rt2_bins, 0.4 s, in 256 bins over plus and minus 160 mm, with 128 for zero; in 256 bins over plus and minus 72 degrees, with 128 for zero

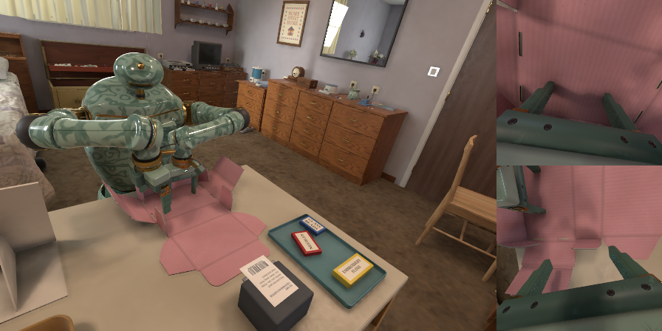R 644 -143 118, -14 16 -98, 98 19 -11, 100. L 527 4 15, 0 0 -100, 1 -100 0, 86. Base. Camera 1230 -381 550, -64 63 -45, 65 75 13

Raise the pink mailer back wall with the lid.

0 134 134 126 126 132 115 23 128 128 128 128 128 128 55 128 128 128
